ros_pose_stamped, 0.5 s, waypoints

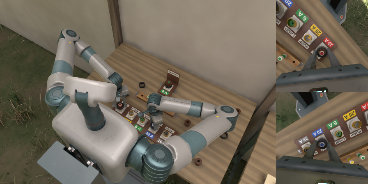R 382 -44 63, 0 0 -100, 60 80 0, 45. L 382 211 62, 0 0 -100, -79 61 0, 46. Base. Camera -150 -356 1292, 45 35 -82, 56 -83 -4
right_pose: {position: {x: 0.3820, y: -0.0437, z: 0.0627}, orientation: {x: -0.318, y: -0.948, z: 0.001, w: 0.000}}
right_gripper: {position: 0.0449}
left_pose: {position: {x: 0.3823, y: 0.2113, z: 0.0616}, orientation: {x: 0.442, y: -0.897, z: 0.001, w: 0.001}}
left_gripper: {position: 0.0457}
base: {forward: 0.0000, left: 0.0000, turn_left: 0.000}

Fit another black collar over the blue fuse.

right_pose: {position: {x: 0.3819, y: -0.0438, z: 0.0591}, orientation: {x: -0.318, y: -0.948, z: 0.000, w: 0.000}}
right_gripper: {position: 0.0350}
left_pose: {position: {x: 0.3822, y: 0.2106, z: 0.0586}, orientation: {x: 0.442, y: -0.897, z: 0.001, w: 0.001}}
left_gripper: {position: 0.0358}
base: {forward: 0.0001, left: -0.0001, turn_left: 0.000}
